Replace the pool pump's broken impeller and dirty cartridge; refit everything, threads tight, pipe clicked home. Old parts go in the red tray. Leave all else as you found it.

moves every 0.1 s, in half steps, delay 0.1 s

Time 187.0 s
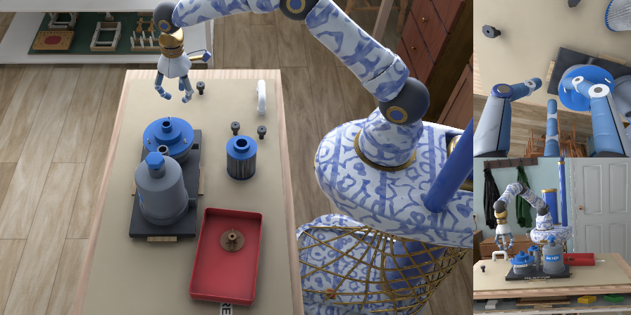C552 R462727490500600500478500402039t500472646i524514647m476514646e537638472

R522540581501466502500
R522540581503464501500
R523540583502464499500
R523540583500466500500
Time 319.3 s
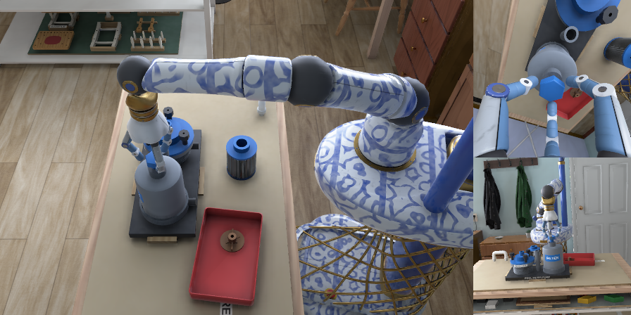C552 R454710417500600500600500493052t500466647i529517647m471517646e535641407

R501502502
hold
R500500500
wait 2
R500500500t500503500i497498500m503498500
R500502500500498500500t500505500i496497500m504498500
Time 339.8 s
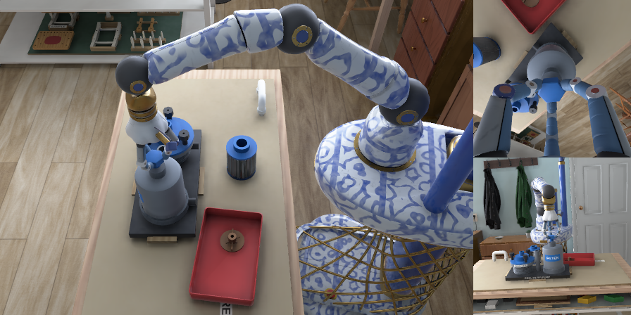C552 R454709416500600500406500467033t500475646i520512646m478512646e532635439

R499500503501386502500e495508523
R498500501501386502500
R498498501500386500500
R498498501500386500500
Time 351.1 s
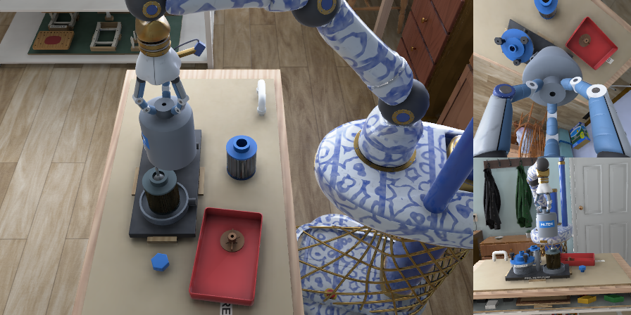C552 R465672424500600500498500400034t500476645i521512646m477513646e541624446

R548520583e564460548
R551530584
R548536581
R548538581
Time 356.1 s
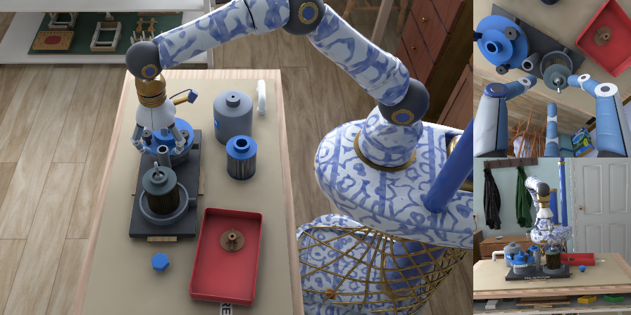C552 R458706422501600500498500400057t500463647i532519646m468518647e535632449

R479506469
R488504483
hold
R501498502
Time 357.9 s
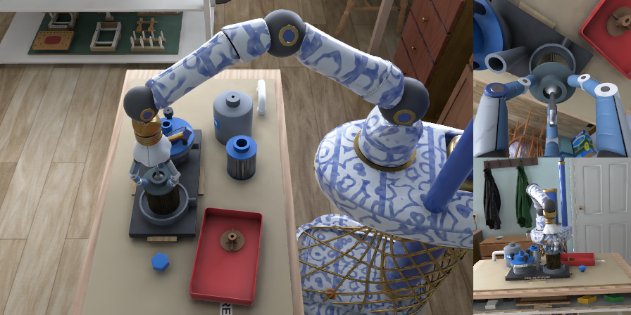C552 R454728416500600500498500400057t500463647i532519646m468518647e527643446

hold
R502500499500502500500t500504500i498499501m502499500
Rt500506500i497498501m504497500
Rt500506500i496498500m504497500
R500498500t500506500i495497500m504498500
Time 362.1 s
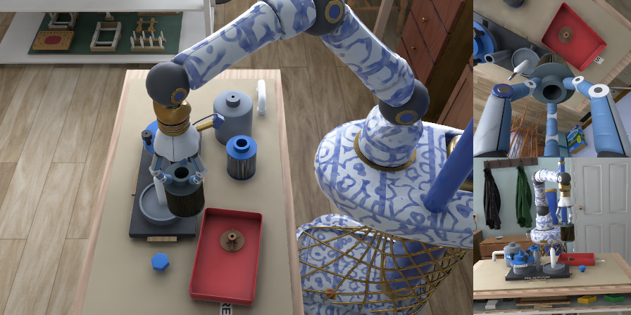C552 R475695391500600500497500400039t500473646i524514646m475514646e542623437

R545562445
R544562448
R545564445
R543560446
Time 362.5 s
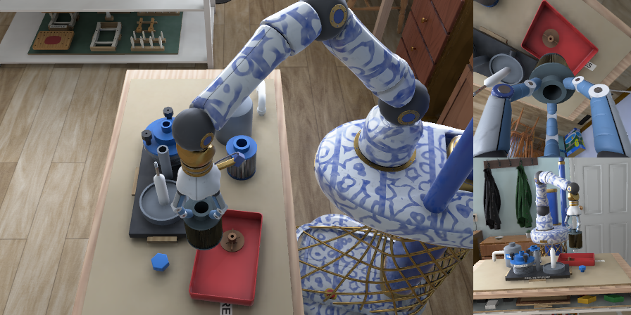C552 R485710379500600500497500400039t500473646i524514646m475514646e543623433

R542558448
R533544460
R522530472
R512514486
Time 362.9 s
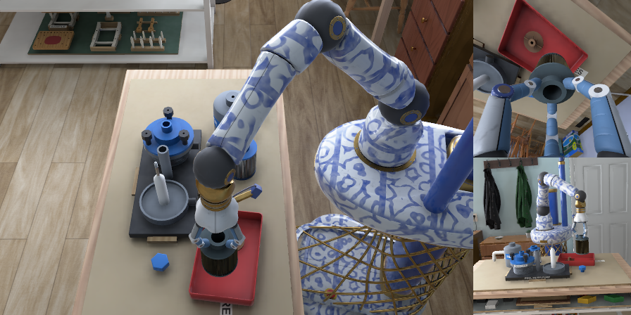C552 R494721369500600500497500400039t500473646i524514646m475514646e541625427

R505504496
hold
Rt500522491i475483485
R500500500
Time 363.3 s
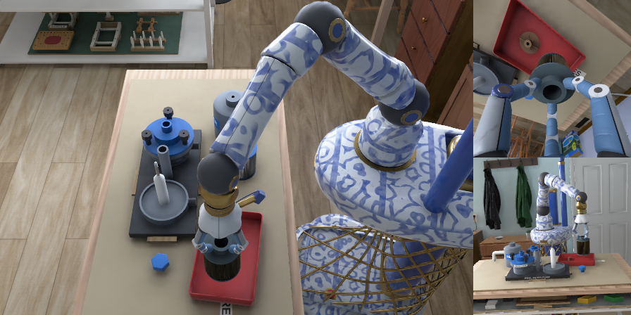C552 R495723368500600500498500400039t500473646i524514646m475514646e541625426

R499518503
R499540503
R498554501
R500556500
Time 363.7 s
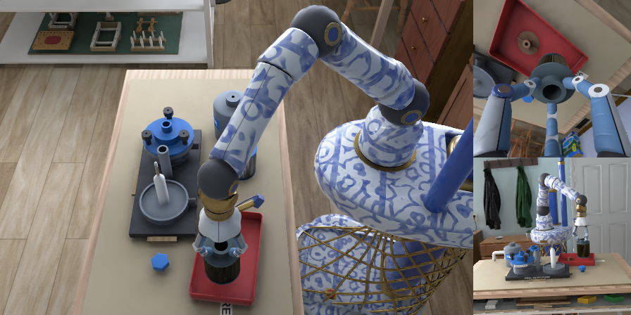C552 R495729368500600500498500400039t500472647i524513646m476514646e540627425

R500542500
R501526502
R501510502
hold
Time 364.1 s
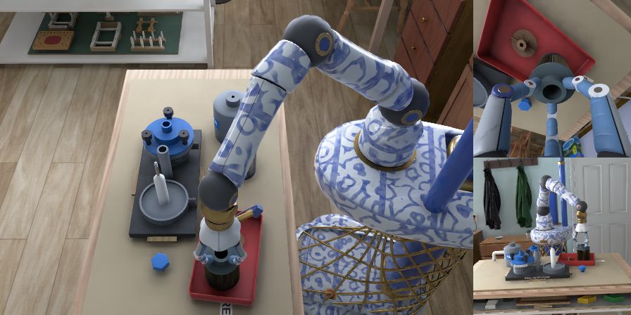C552 R495737368500600500498500400039t500473647i524513646m476514646e536631424

R500502500
hold
Rt500517493i480488490m519487490
Rt500506498i493496497m507495497
R500500500500502500500t500499500i501500500m499500500
Rt500499500i501500500m499500500
Rt500498500i501500500m499501500
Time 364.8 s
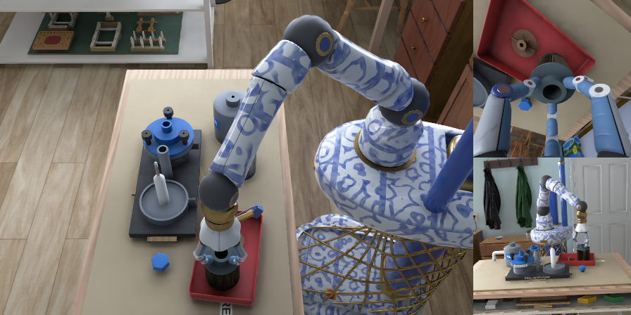C552 R495737368500600500497500400042t500471647i525514646m475514646e536631423

Rt500498500i501501500m498501500
R500496500t500494500i504503500m495503500
R500480500t500493500i506504500m494504500
R501464502500498500500t500495500i505503500m496502500
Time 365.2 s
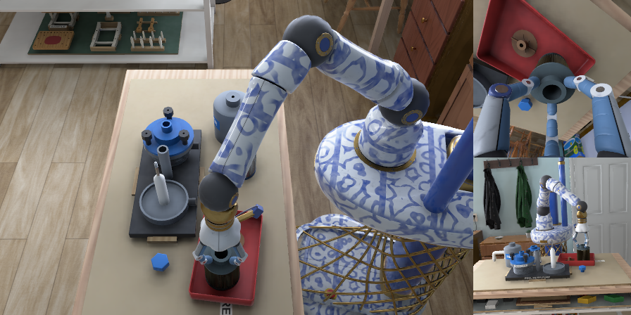C552 R495737368500600500497500400048t500468647i527515647m472516646e536631424

R504456513
R504456526
R506470544
R509488560
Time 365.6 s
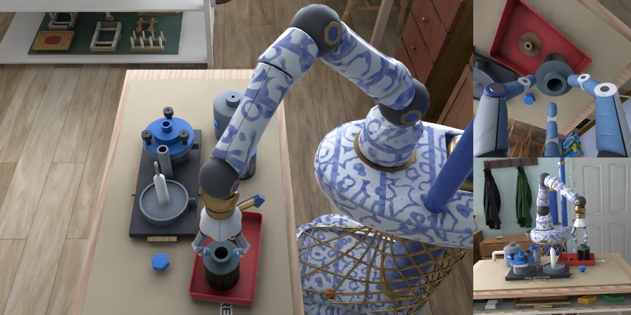C552 R495728371500600500498500400057t500463647i532518647m468518646e540626427

R512498576e521476550
R513498586
R513498591
R515500590
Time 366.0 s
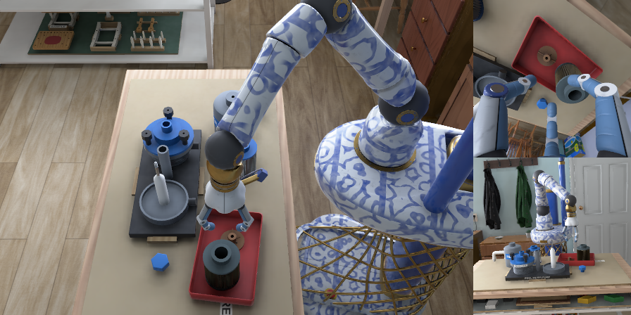C552 R497727387500600500498500400058t500463647i532518647m468518646e545620437

R515500590
R515500590
R514500588
R515498590
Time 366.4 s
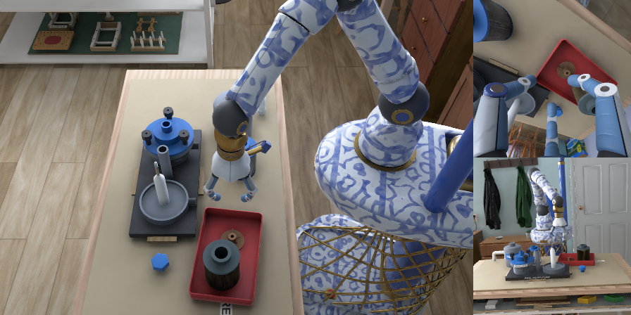C552 R500727407500600500498500400058t500463647i532518647m468518646e553615447

R515498590
R514500588
R514500588
R512500589
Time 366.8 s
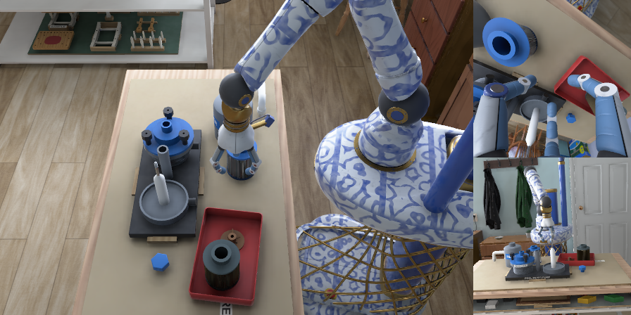C552 R503726427500600499498499400058t500463647i532518647m468518646e560612454

R514500588
R512500582
R510498564
R508498544
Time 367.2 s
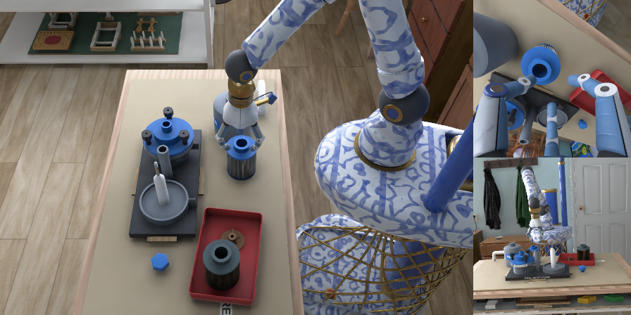C552 R506727446500600499498499400058t500463647i532518647m468518646e566610460

R503500522
R501500508
hold
hold
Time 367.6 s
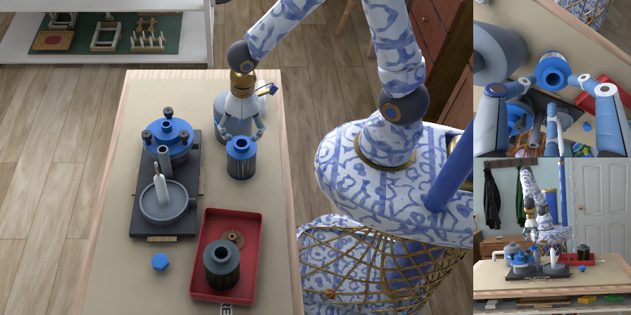C552 R507726452500600500498500400058t500463647i532518647m468518646e568610462

hold
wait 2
R501512497
R501526496
R501538496
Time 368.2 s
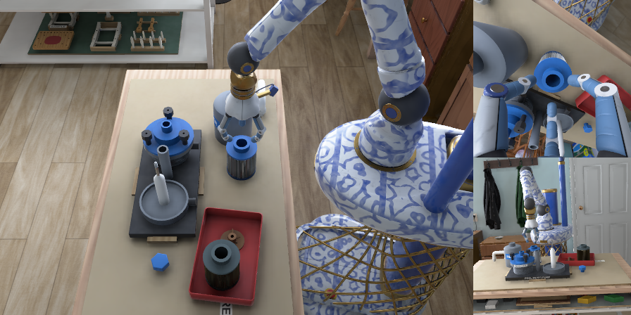C552 R507729452500600500498500400058t500463647i532518647m468518646e566611463

R501542497
R499536498
R500526500
hold
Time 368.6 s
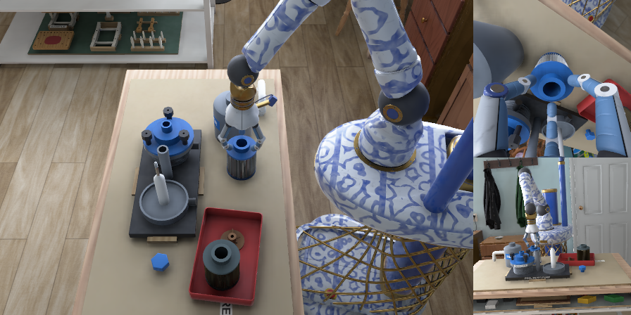C552 R507737451500600500498500400058t500463647i532518647m468518646e562614464

R502502499
R500500500
hold
hold
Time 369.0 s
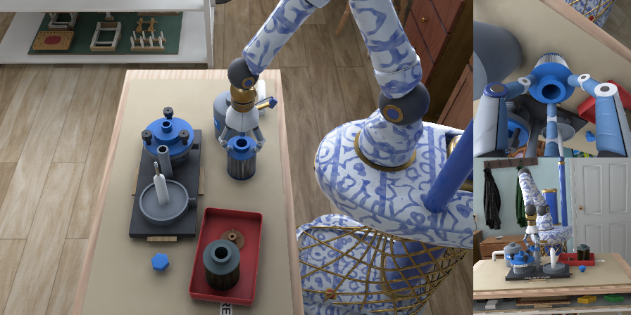C552 R507738451500600500498500400058t500463647i532518647m468518646e560614464

hold
Rt500506500i496498500m504498500
R500500500500502500500
Rt500506500i496498500m504498500
Rt500506500i496498500m504498500
R500498500t500506500i496498500m504498500
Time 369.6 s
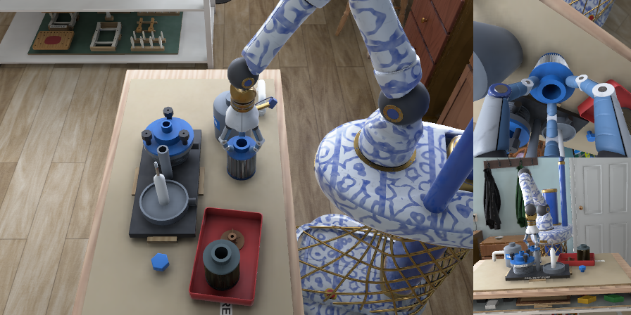C552 R507738451500600500497500400048t500469647i528516647m472516646e560614464

Rt500501499i496498500m504498500
Ri496497500m499500500
R500496500t500506498i495497498m505497498
R500480500t500515495i485491493m515491493
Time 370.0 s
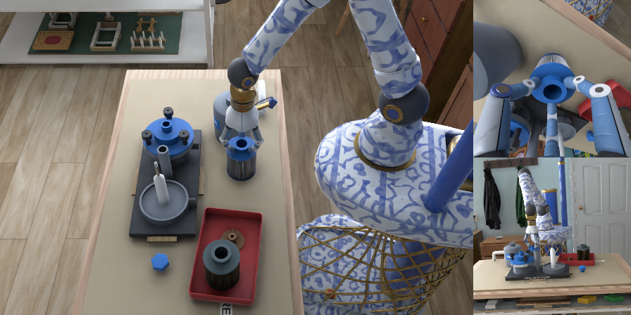C552 R507737451500600500497500400043t500471646i525514647m473515647e560614464

R497460497500498500500t500523491i476486487m525486487e523488499
R483442487t500523490i474485485m527484485
R468430479m527484486
R454428469
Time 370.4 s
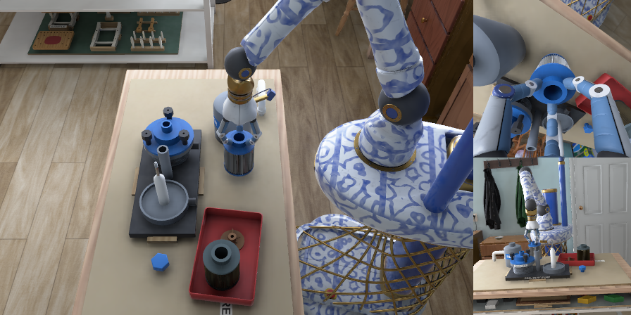C552 R503725449500600500498500400039t500475646i524514646m475515646e565611462

R446426463
R441426462
R441426462
R443426462
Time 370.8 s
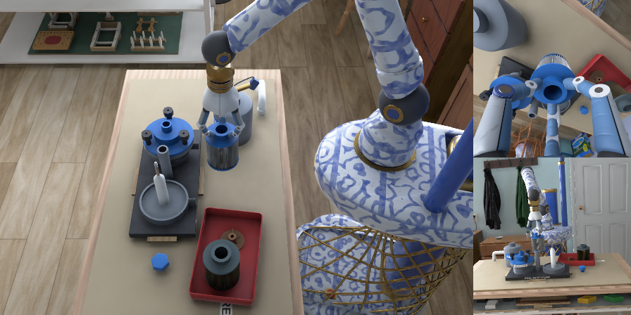C552 R490709440500600500498500400038t500475646i524514646m475515646e562612459

R444428464
R441426462
R443428462
R441428460
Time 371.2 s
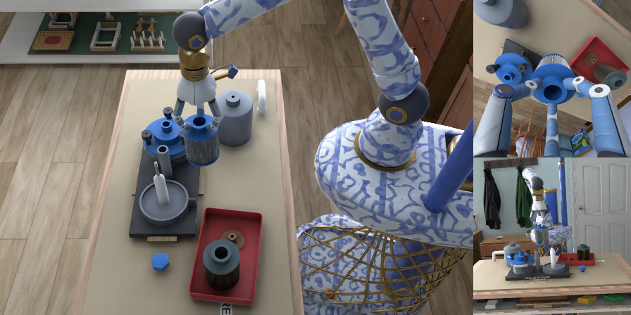C552 R479695433500600500498500400038t500475646i524514646m475515646e557614457

R439432461
R432446459
R428462454
R433484457
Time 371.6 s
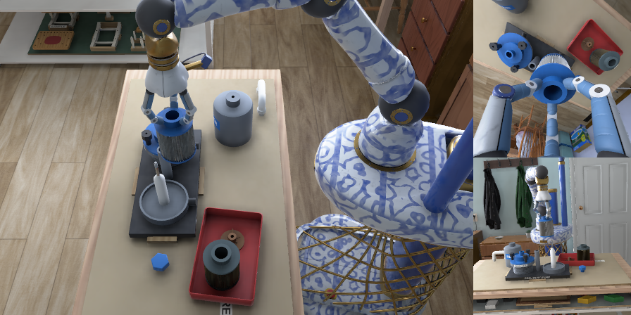C552 R465681424500600500497500400038t500475646i524514646m475515646e545622450

R445502465
R463520478
R479536486i475485486m527485486
R490552495
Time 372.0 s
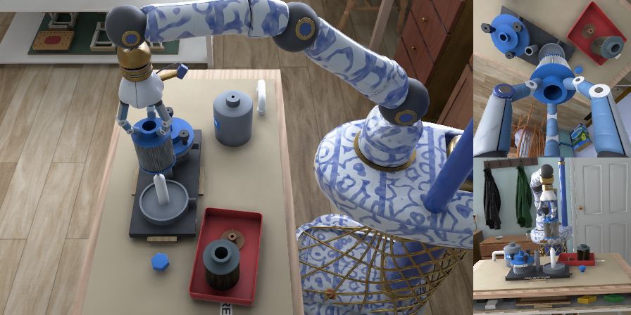C552 R455683417501600500497500400038t500475646i524514646m475515646e532635440

R497564499
R501558502
R501542502
R500520500
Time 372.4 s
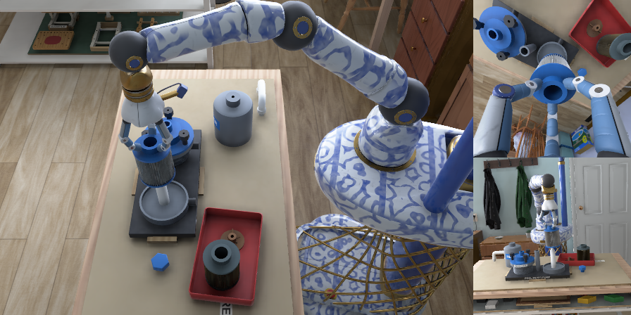C552 R454697416500600500497500400038t500475646i524514646m475515646e531636443

R500506500
hold
hold
R501502502t500525487i470483483m531483483
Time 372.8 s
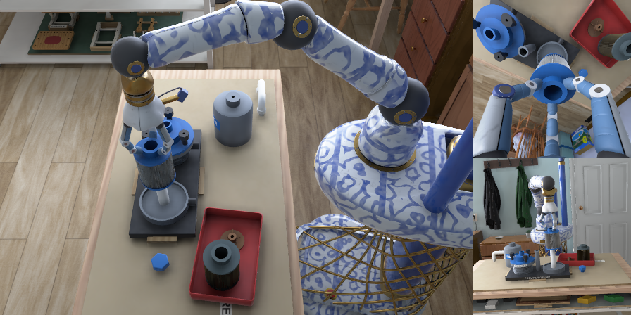C552 R454698416500600500497500400038t500475646i524514646m475515646e531636443

R502506506502500499500t500532482i463479475m537479475
R501506504t500533481i462478473m538478473
R501506502502500499500
R500510500m539477473
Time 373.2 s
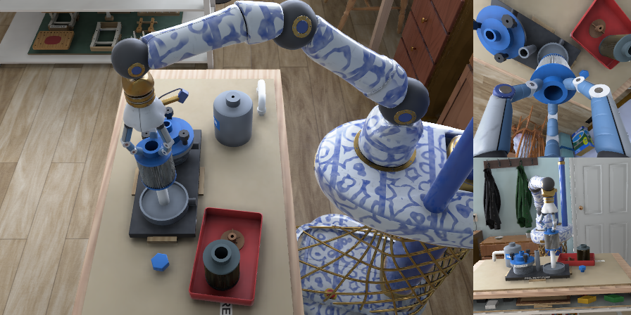C552 R454699417500600501497501400038t500476646i523515646m476515646e531636443

R500514500
hold
R503502501
hold
